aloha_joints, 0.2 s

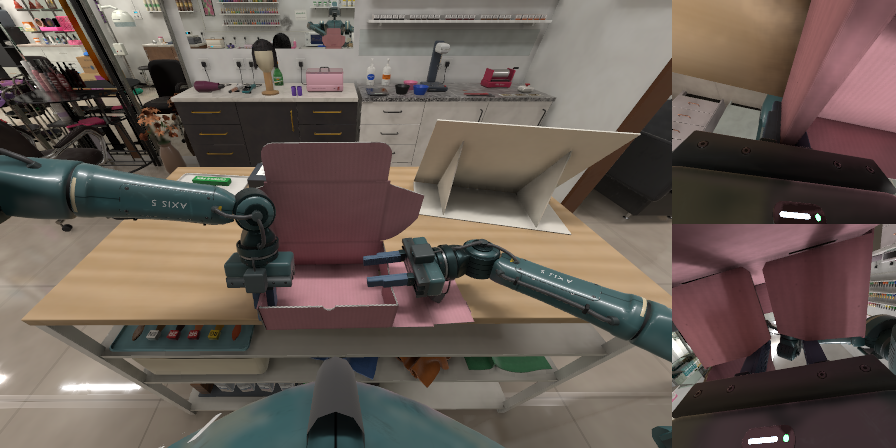R joints 46 54 -69 101 -26 48 -98, 405 -69 920, -5 99 -11, -100 -5 0, 40. L joints 100 35 -116 108 -68 75 -114, 347 132 866, -35 -1 -94, 2 -100 0, 9. Torso joints 362. Base. Head 0 41. Camera 112 0 1298, 75 0 -66, 0 -100 0
[1.738, 0.604, -2.028, 1.885, -1.194, 1.315, -1.987, 0.08, 0.800, 0.948, -1.198, 1.769, -0.461, 0.833, -1.713, 0.37, 0.362, 0.000, 0.000, 0.000, -0.001, 0.719]

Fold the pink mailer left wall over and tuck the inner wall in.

[1.704, 0.596, -2.042, 1.866, -1.216, 1.290, -1.989, 0.07, 0.799, 0.943, -1.199, 1.760, -0.463, 0.838, -1.718, 0.37, 0.361, 0.000, 0.000, 0.000, -0.003, 0.719]
